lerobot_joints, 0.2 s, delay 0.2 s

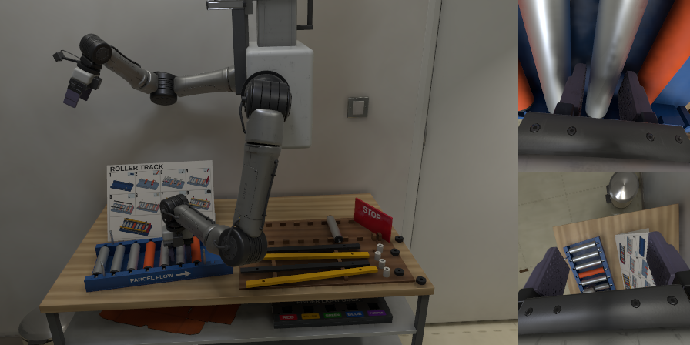R joints 77 18 -52 90 48 -107 52, 635 -90 540, 50 0 -87, 0 -100 0, 94. L joints 9 16 -50 102 17 -95 -31, 329 71 43, -1 1 -100, -99 -14 1, 40. Torso joints 520. Base. Camera 95 1270 810, -2 -93 -37, -100 4 -3
{"right_j1.pos": 77.3, "right_j2.pos": 17.6, "right_j3.pos": -51.8, "right_j4.pos": 89.9, "right_j5.pos": 47.6, "right_j6.pos": -107.1, "right_j7.pos": 51.8, "right_grip.pos": 100, "left_j1.pos": 8.9, "left_j2.pos": 16.3, "left_j3.pos": -49.6, "left_j4.pos": 101.6, "left_j5.pos": 17.4, "left_j6.pos": -95.2, "left_j7.pos": -31.5, "left_grip.pos": 43, "t1.pos": 520.2, "forward.pos": 0.0, "left.pos": 0.0, "turn_left.pos": 0.0}

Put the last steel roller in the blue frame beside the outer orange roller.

{"right_j1.pos": 77.3, "right_j2.pos": 17.7, "right_j3.pos": -51.8, "right_j4.pos": 90.1, "right_j5.pos": 47.6, "right_j6.pos": -107.1, "right_j7.pos": 51.9, "right_grip.pos": 100, "left_j1.pos": 7.8, "left_j2.pos": 17.0, "left_j3.pos": -49.9, "left_j4.pos": 111.2, "left_j5.pos": 17.4, "left_j6.pos": -103.1, "left_j7.pos": -28.4, "left_grip.pos": 43, "t1.pos": 520.1, "forward.pos": -0.1, "left.pos": 0.0, "turn_left.pos": 0.0}
